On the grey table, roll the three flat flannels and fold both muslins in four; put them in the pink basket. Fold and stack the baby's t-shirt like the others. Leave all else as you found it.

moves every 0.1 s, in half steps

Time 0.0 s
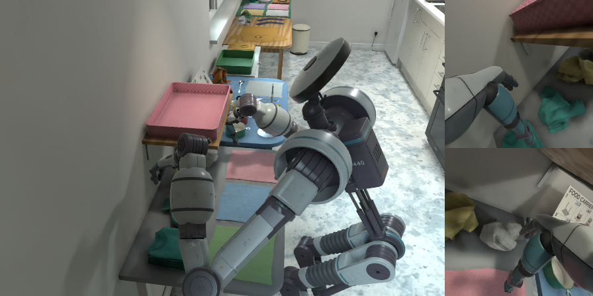C534 R500760658500600500413500549119t521486652i530630654m506630655e618767666 L452729535500600500587500451119t522514652i530370654m506370654e485746432

hold
B498498502
B495494507
B489488515
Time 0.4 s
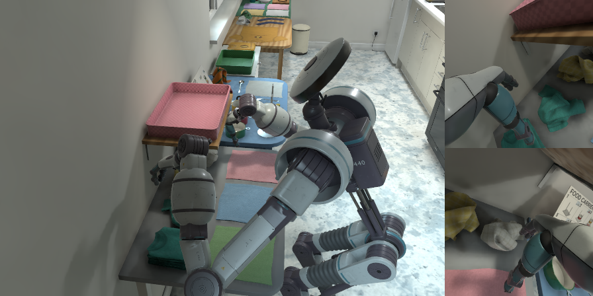C534 R500760657500600500412500548119t521486652i530630654m506630655e618767666 L453729533500600500588500452119t522514652i530370654m506370654e486746432

B483481523
B478474530
B474469535
B471466540
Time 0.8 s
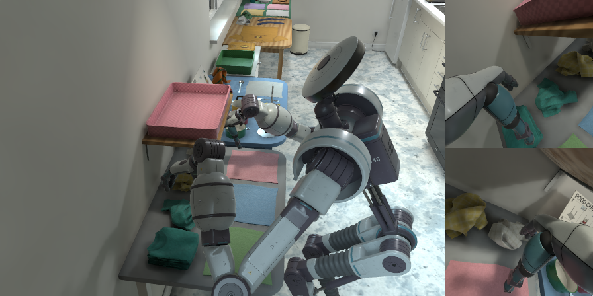C534 R503760652500600500408500540119t521486652i530630654m506630655e619767671 L467729525500600500591500460119t522514652i530370654m506370654e506746427

B469463543
B468461545
B468461546
B468462545
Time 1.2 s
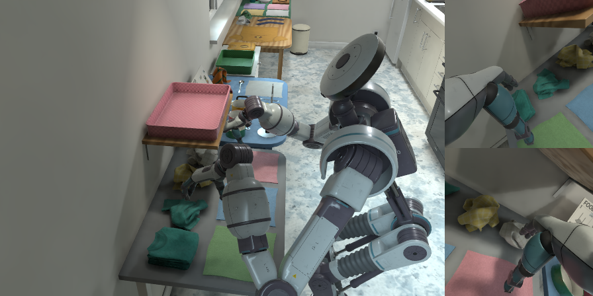C534 R506760645500600500404500528119t521486652i530630654m506630655e619767678 L488729514500600500596500472119t522514652i530370654m506370654e538746422

B470464542
B472467538
B476472533
B480477527
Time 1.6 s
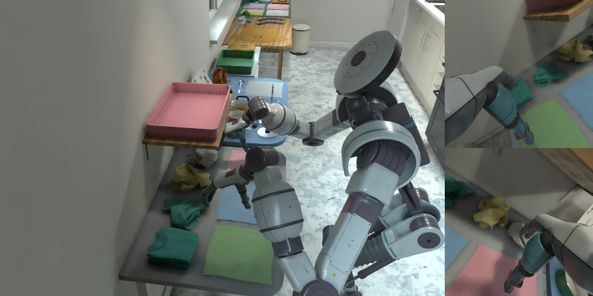C534 R511760640500600500402500518119t521486652i530630654m506630655e619767684 L505728507500600500598500482119t522514652i530370654m506370654e567746421

B486483520
B491489513
hold
hold
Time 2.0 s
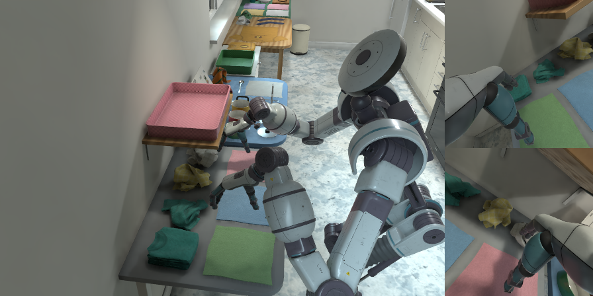C534 R512760638500600500401500515119t521486652i530630654m506630655e618767687 L511729506500600500599500485119t522514652i530370654m506370654e577746422

hold
hold
hold
hold
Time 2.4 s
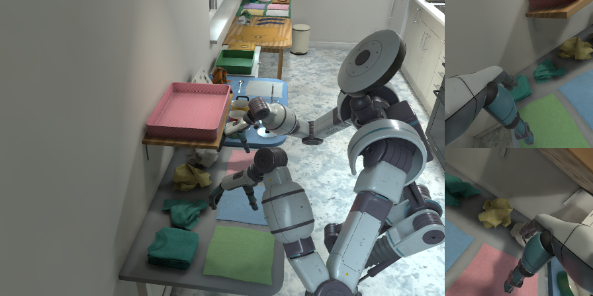C534 R511760638500600500401500515119t521486652i530630654m506630655e618767687 L510729506500600500599500485119t522514652i530370654m506370654e577746421

hold
R500502500 L500502500
Re508492499 Le510494497
R500502500e512488497 L500502500e516490497
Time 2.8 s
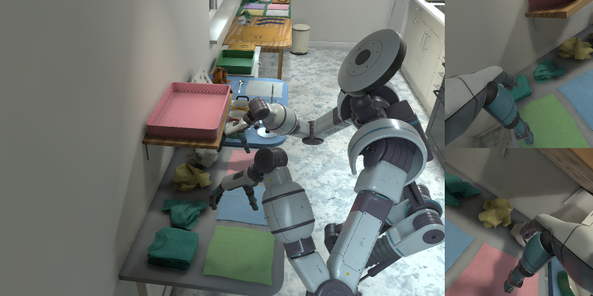C534 R511760638500600500401500515119t521486652i530630654m506630655e619767687 L510729506500600500599500485119t522514652i530370654m506370654e577746421

Re516482497 Le520486497
Re518482497 Le522486496
R500502500e520478497 L500502500e524482494
Re522476496 Le528480494
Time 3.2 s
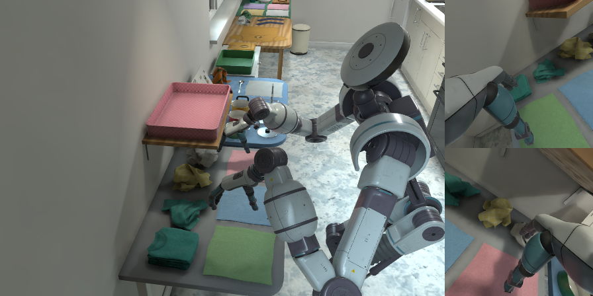C534 R511760638500600500401500515119t521486652i530630654m506630655e622763686 L510729506500600500599500485119t522514652i530370654m506370654e581743421

Re524472496 Le530476494
Re526468494 L500502500e534474496
Re528464494 Le536470496
Re528462494 Le538468495
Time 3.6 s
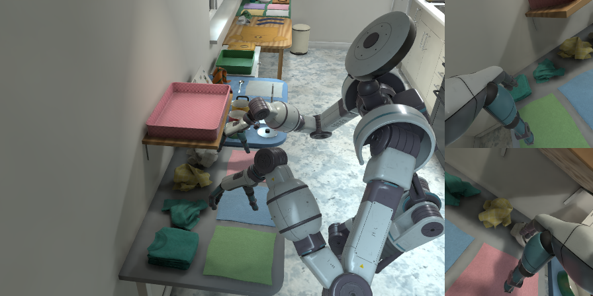C534 R511760638500600500401500515119t521486652i530630654m506630655e627757685 L510729506500600500599500485119t522514652i530370654m506370654e588737420

Re528462494 Le538466495
R500504500e528462492 Le536466496
Re526462492 L502502500e536466498
Re524460492 Le534464498
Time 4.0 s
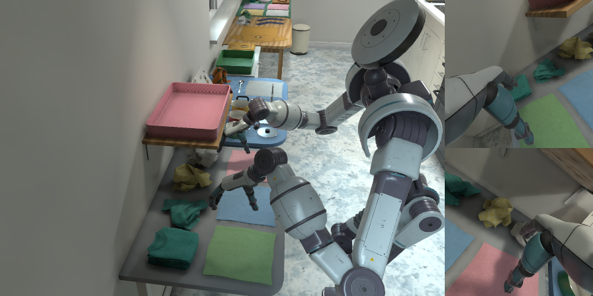C534 R511761638500600499401500515119t521486652i530630654m506630655e632749684 L510729506500600500599500485119t522514652i530370654m506370654e595730419

Re523460490 Le534464498
Re523458490 Le534462500
R502500500e523456490 Le534462502
Re521456491 Le532460502
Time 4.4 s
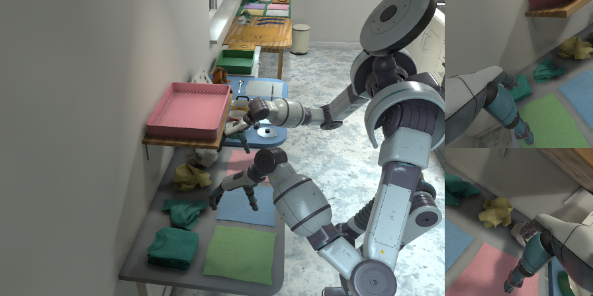C534 R511760638500600499401500515119t521486652i530630654m506630655e636740682 L510729506500600500599500485119t522514652i530370654m506370654e601723419

Re519458489 Le530462502
R500500500e515464491 L500500498e524468502
Re512470493 Le520474503
R500498500e510478493 L500498500e514480503
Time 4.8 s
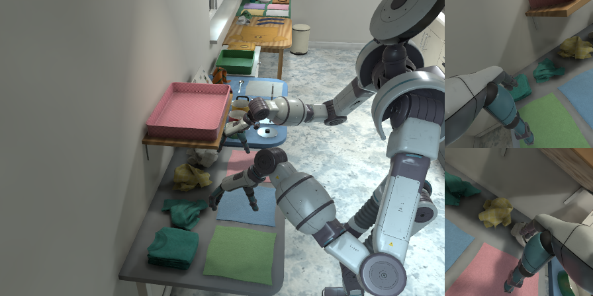C534 R511761638500600499401501515119t521486652i530630654m506630655e640732680 L510729505500600500599500485119t522514652i530370654m506370654e606716419

Re508482493 Le510484503
hold
R500498500 L500498500
hold
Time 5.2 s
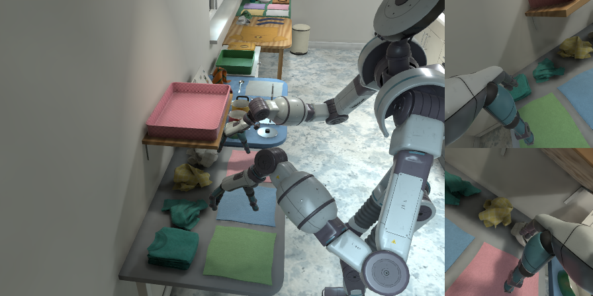C534 R512761638501600499401501515119t521486652i530630654m506630655e641730679 L510729506500600501599500485119t522514652i530370654m506370654e608714420

hold
hold
hold
R517502483500498500500t500502501i500498501m500497500 L515516515500502500500t500498501i500502501m500503500
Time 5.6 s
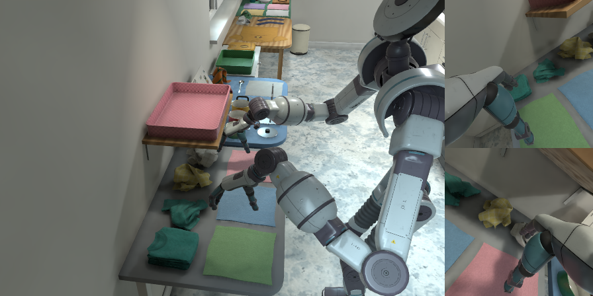C534 R511760638500600499401500515119t521487652i530630654m506630654e641730679 L510729506500600501599500485119t522514652i530370654m506370654e608714420

R534508464500496500500t500506501i500494501m500494500 L530532530500504500500t500494501i500506501m500506500
R545512451500494500500t500509501i500491501m500491500 L541542539500504500500t500491501i500509501m500509500
R545508451t500510501i500491500m500490500 L541538539500504502500t500490501i500509500m500510500
R545510451500496500500t500510500i500491500m500489500 L541540541500504500500t500490500i500509500m500511500
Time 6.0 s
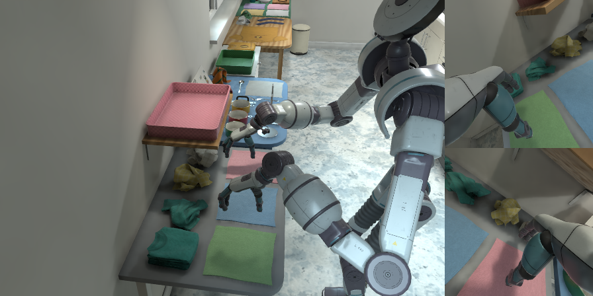C534 R520762628500600500401500512100t522498654i530618655m506619654e646732678 L518737513500600501598500482100t522502654i530382655m506381654e612718422

R543512453500494500500t500510500i500490500m500489500 L539542541498506500500t499490500i500510500m500511500
R543510453500494500500t500510500i500490500m500490500 L539542539498506500500t500490500i500510500m500510500
R543510453500494500500t500510500i500490500m500490500e527504490 L539542539500506500500t500490500i500510500m500510500
R545512453500494500500t500511500i500490500m500490500e525504490 L539540539t500489500i500510500m500510500
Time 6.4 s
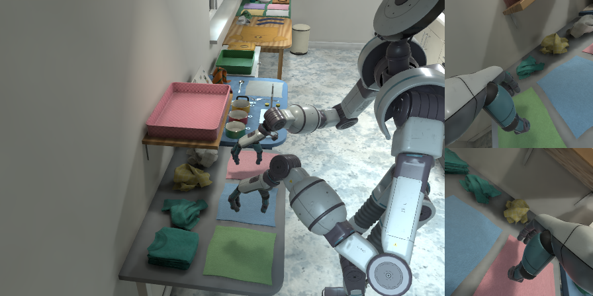C534 R529764619499600500400499507074t522511653i530605655m506605654e652735675 L526746522500600500598500478074t522489653i530395655m506395654e617723425

R543510453500494500500t500510500i500489500m500489500e525506488 L539540539500504500500t500490500i500511500m500511500
R545516451500496498500t500509500i500489500m500489500e525512486 L541546539500504500500t500491500i500511500m500511500
R543510453500496500500t500509500i500495500m500495500 L539540539500506502500t500491500i500505500m500505500
R543512453500494500500t500502500i500495500m500495500 L539540539t500498500i500505500m500505500
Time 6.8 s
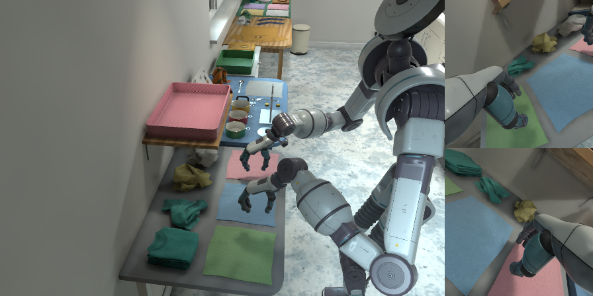C534 R538767609500600500400500504051t522522653i530594655m506594654e657736673 L534755529500600500597500475051t521478653i530406655m506406654e622727429

R545512453500494500500t500502500 L539542539500504500500t500498500
R543510453500494500500m500499500 L539542539500504500500m500501500
R545510451500494498500t500511498i500493498m500497499 L539542539500506500500t501489498i500507498m500503499
R543512453t500502500i500500499m500499500 L539542539500506500500t500498500i500501500m500501500
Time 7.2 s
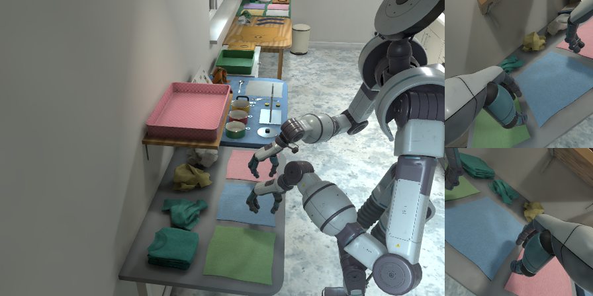C534 R547769599500600500400500500041t522528653i530587654m506590654e662739670 L542763538500600500596500472041t522472653i530413654m506410654e627732434

R543512453500496500500i500502500 L539542539t500496500i500502500m500502500
R543512453500494500500t500497501 L541542539500504500500t499503501i500497501m500499501
R541510455500494500500t500499500 L537538538500504500500m500499500
R526506470 L524524524
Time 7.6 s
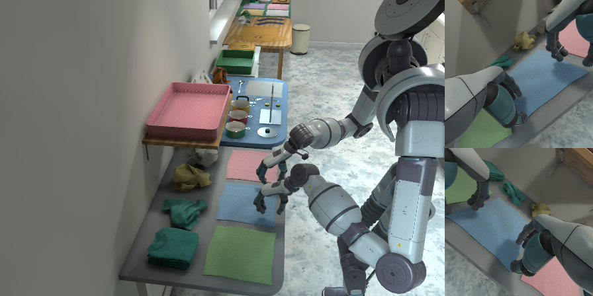C534 R556771590500600500400500497045t521525653i530591654m506591654e667741665 L550771545500600499595500470044t521474654i530410655m506409654e633736439

L509510509
hold
hold
hold
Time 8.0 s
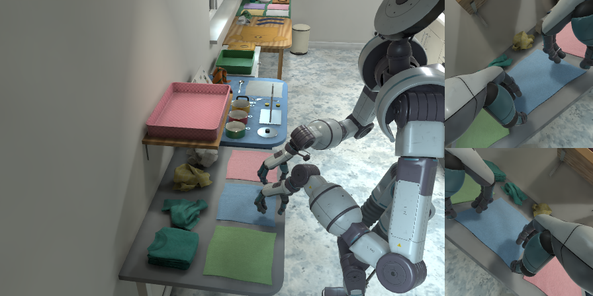C534 R556772589500600500400500497045t521525653i530591654m506591654e668741664 L550772546500600500595500470044t521474654i530410655m506409654e634737439

hold
R500508498t500504500i500498500m500497500 L498508500t500497500i500503500m500503500
R498516494i500499500m500499500 L498516498t500496499m500501500
R497522490t501513498i500493499m500496499 L498522498t501489498i500507499m500503500
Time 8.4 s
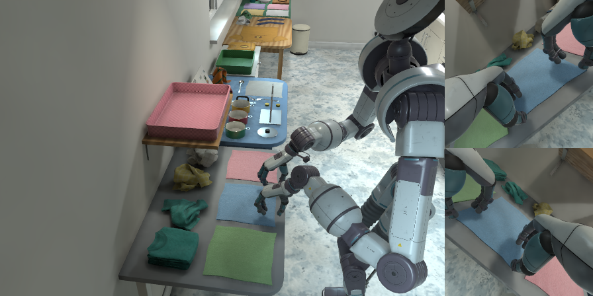C534 R556774589500600500400500497040t522529653i530589654m506589654e669742664 L550774546500600500595500470039t521471653i530413655m506411654e634737439

R497520490t500501500i500498500m500498500 L496520498t500499500i500501500e500496494
R499520490t500504499i500497500m500498500 L496520500t500497500i500503500
R499520490t499495501i500501501m500500501 L496520500t499504501i500498500
R497522490 L498522500
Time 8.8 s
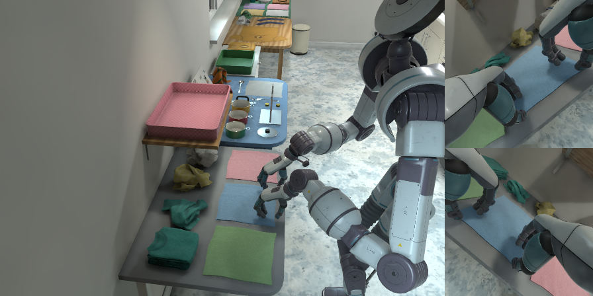C534 R556778587500600500400500497035t522531653i530587655m506587655e669743662 L549778546500600499595500470035t521469653i530415654m506413654e634737439

R497520492e498502498 L498518500t500503500
L498512500i500499500
R500504500
hold
R500500500
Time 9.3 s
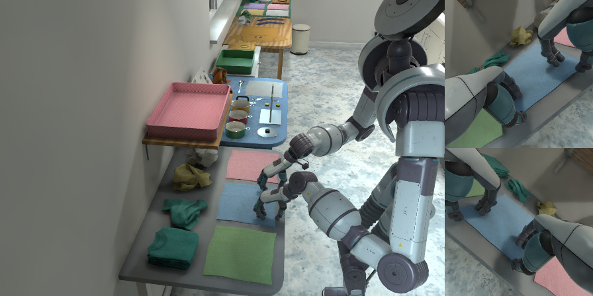C534 R555780586500600500400500497037t521529653i530587655m506587655e669743661 L549780546500600500595500470038t521471653i530413654m506413654e635737439

hold
R500502500 L500502500
R500506500 L500504500
L500504500
hold
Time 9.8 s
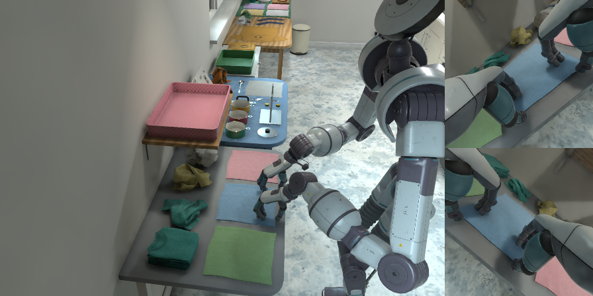C534 R555781586500600500400500497037t521529653i530587655m506587655e669743661 L549781546500600500595500470038t521471653i530413654m506413654e635737439

hold
R500502500 L500504500
R500506500 L500506500
hold
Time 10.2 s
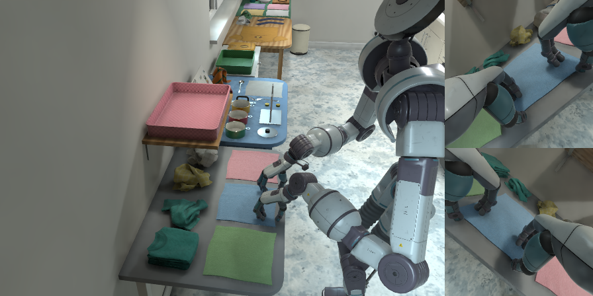C534 R555782586500600500400500497037t521529653i530587655m506587655e669743661 L549782546500600500595500470038t521471653i530413654m506413654e635737439

hold
hold
R500502500 L500504500
R500506500 L500506500
L500506500
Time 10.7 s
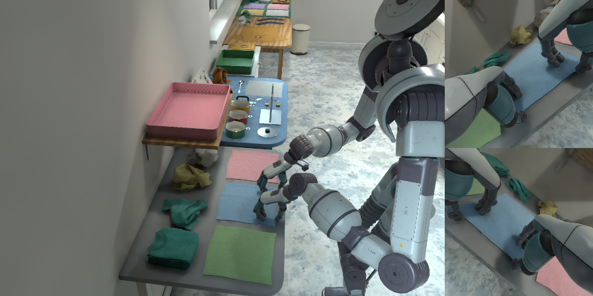C534 R555782586500600500400500497037t521529653i530587655m506587655e669743661 L549782546499600500595501470038t521471653i530414654m506413654e636737439

hold
Li501499501
Lm499500501
Rt500502500i500498500m500498500 Lt500499500i500500501m500501500
Rt500506500i500494500m500494500 Lt500496500i500504500m500504500
L500506500500502498500i500506500m500505500
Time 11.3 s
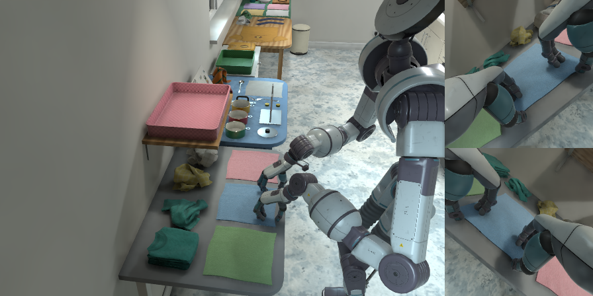C534 R555782586499600500400499497033t521531653i530585655m506585655e669743661 L549782546499600500595501470035t521470653i530415655m506414654e636737439

Rt500505500i500494500m500494500 Lt500496500i500507499m500505500
Rt500504500i500494500m500494500 Lt500496500i500506500m500505500
Rt500504500i500494500m500494500 Li500506500m500505500
Rt500504500i500493500m500494500 Lt500497500i500505500m500505500
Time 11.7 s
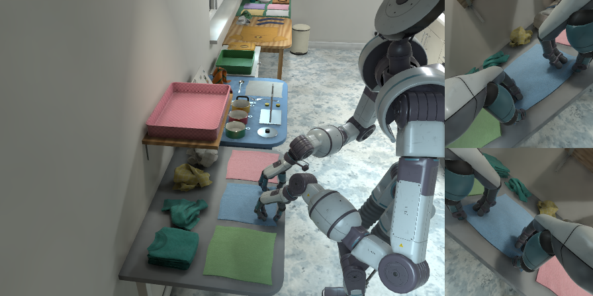C534 R555782586499600500400499497019t521537653i530578655m506577655e669743661 L548782546499600500595501469024t522465653i530421655m506421654e635737439

Rt500505500i500493500m500494500 Lt500497500i500506499m500505500
Rt500505500i500493500m500494500 L502506498t500496500i500506500m500505500
Rt500505500i500493500m500494500 Lt500496500i500505500m500505500
Rt500505500i500492499m500494500 Lt500496500i500505500m500505500
